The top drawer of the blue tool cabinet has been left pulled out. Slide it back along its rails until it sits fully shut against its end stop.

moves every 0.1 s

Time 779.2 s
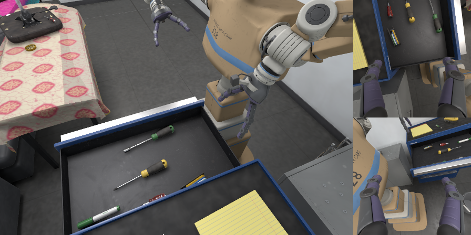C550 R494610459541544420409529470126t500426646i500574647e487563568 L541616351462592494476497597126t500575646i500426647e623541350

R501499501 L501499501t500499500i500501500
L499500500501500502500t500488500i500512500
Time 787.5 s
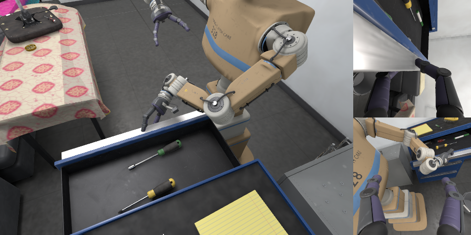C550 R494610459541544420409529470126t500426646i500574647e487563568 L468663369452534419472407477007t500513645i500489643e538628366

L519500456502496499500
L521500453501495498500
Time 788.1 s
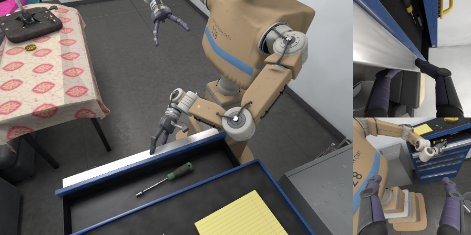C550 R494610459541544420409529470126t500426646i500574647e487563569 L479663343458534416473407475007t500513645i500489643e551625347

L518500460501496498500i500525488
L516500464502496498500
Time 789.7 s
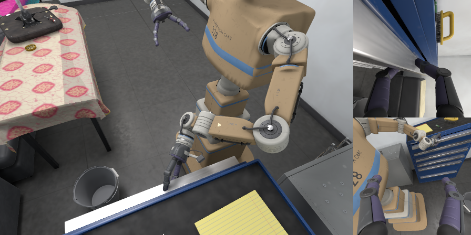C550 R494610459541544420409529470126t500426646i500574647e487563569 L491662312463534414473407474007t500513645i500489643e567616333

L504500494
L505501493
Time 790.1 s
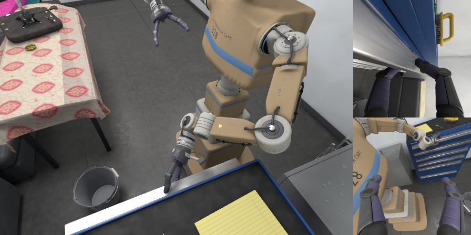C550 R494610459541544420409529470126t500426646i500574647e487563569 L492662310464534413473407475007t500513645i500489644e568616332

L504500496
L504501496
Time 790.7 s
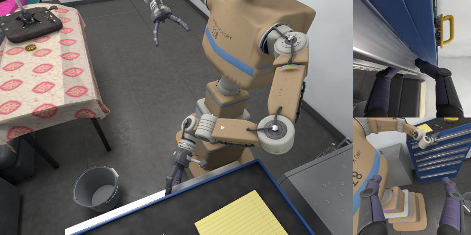C550 R494610459541544420409529470126t500426646i500574647e487563569 L493662307464534413473407474007t500512644i500488644e569615331

hold
hold
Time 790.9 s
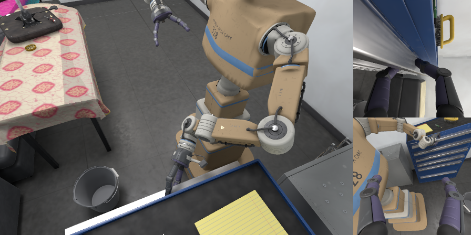C550 R494610459541544420409529470126t500426646i500574647e487563569 L493662307464534413473407474007t500512644i500488644e569615331

hold
hold
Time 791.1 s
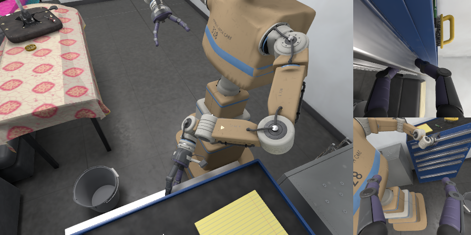C550 R494610459541544420409529470126t500426646i500574647e487563569 L493662307464534413473407474007t500512644i500488644e569615331

hold
hold
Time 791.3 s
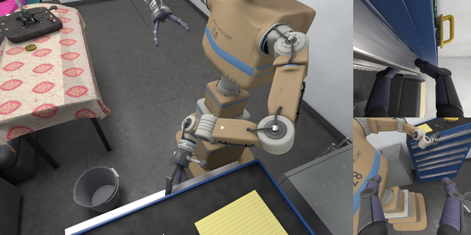C550 R494610459541544420409529470126t500426646i500574647e487563569 L493662307464534413473407474007t500512644i500488644e569615331

hold
hold
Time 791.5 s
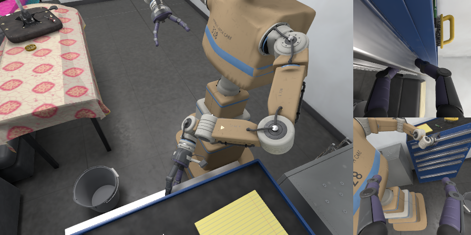C550 R494610459541544420409529470126t500426646i500574647e487563569 L493662307464534413473407474007t500512644i500488644e569615331

hold
hold
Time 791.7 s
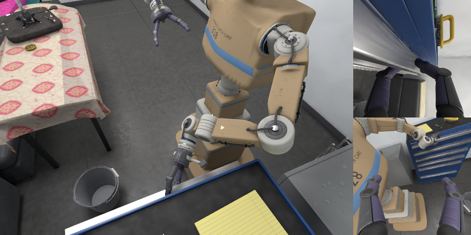C550 R494610459541544420409529470126t500426646i500574647e487563569 L493662307464534413473407474007t500512644i500488644e569615331

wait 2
Lt500478488i500523489
Lt500490495i500511496
Lt500501500i500500501
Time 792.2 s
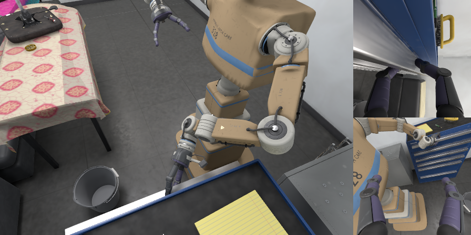C550 R494610459541544420409529470126t500426646i500574647e487563569 L493663308464534413473407474008t500513644i500488644e569615331

Lt500502500i500498500
Lt500503500i500496500
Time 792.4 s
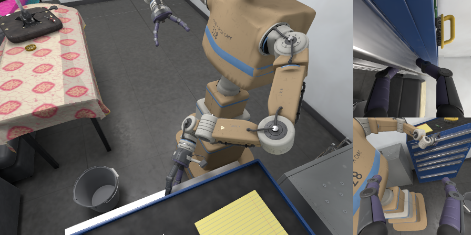C550 R494610459541544420409529470126t500426646i500574647e487563569 L493663308464535413473407474013t500516645i500486646e570615331

L501499501501499500500t500513500i500487500
Lt500521500i500478500
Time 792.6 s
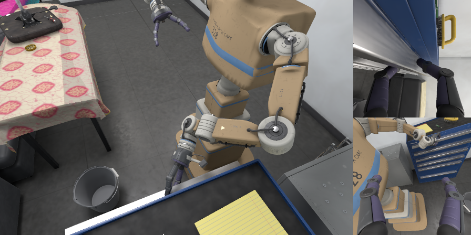C550 R494610459541544420409529470126t500426646i500574647e487563569 L493663308465536414473408473020t500519645i500483645e570616331

Lt500519501i500478501
Lt500509501i500488501
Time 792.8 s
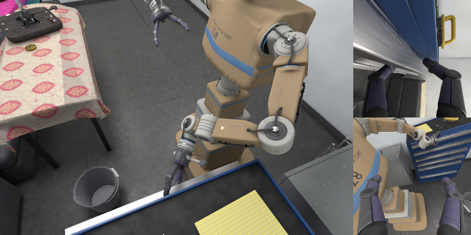C550 R494610459541544420409529470126t500426646i500574647e487563569 L493663308465536413473408473049t500534645i500468646e570616332

Lt500501501i500497501
Lt500503500i500497500
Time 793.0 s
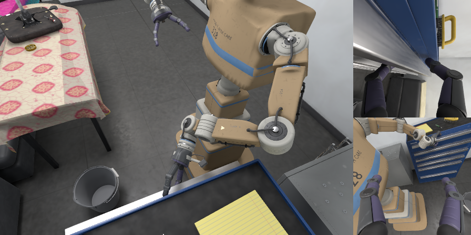C550 R494610459541544420409529470126t500426646i500574647e487563569 L493663308465536413473408473055t500536646i500464647e570616332

L499499505500501500500t500505500i500495500
L497499511500502501500t500502500i500498500
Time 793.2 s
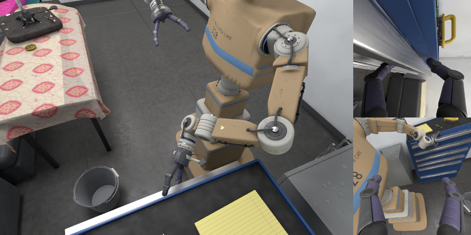C550 R494610459541544420409529470126t500426646i500574647e487563569 L493663308465536414473408473059t500538646i500462646e570616332

L493498521501504501500t500512500i500488500
L489496531501506502500t500504500i500498500
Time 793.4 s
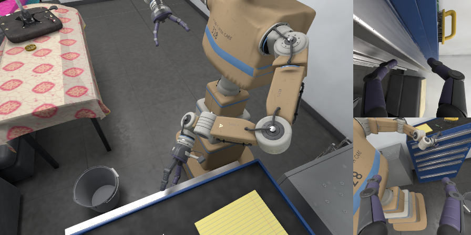C550 R494610459541544420409529470126t500426646i500574647e487563569 L491663314461536415473408473070t500544646i500457647e568616332

L486492538501508502500t500513500i500487500
L485487540500508502500t500520500i500479500
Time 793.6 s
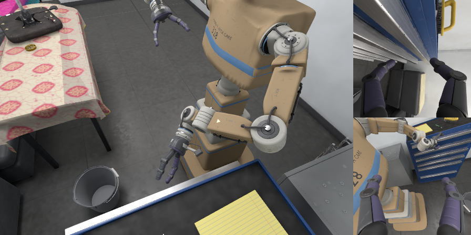C550 R494610459541544420409529470126t500426646i500574647e487563569 L488661322456536418472407474079t500549646i500453647e566617334

L487484537501507502500t500527501i500475501
L489483532501506501500t500521500i500479500
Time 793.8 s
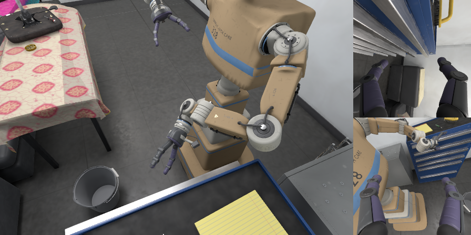C550 R494610459541544420409529470126t500426646i500574647e487563569 L485658330451536420472407475116t500568647i500435648e564618335

L493487520500504501500i500487499
L497494509t500504499
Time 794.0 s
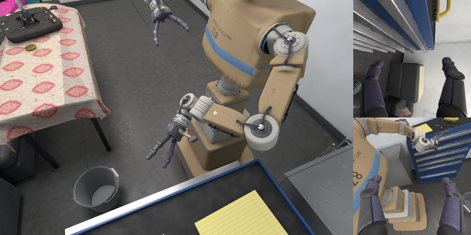C550 R494610459541544420409529470126t500426646i500574647e487563569 L483656333449536422472407476126t500574647i500427647e562619336

hold
hold
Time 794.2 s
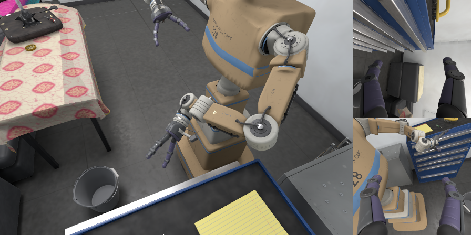C550 R494610459541544420409529470126t500426646i500574647e487563569 L483656333449536422472407476126t500575646i500426647e562619337

hold
Lt500499500
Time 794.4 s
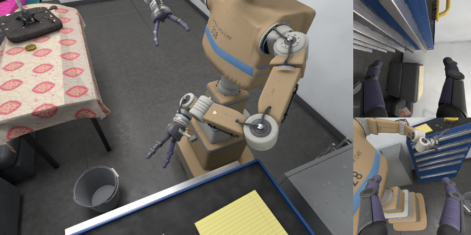C550 R494610459541544420409529470126t500426646i500574647e487563569 L483656333449536422472407476126t500575646i500426647e562619337

hold
hold
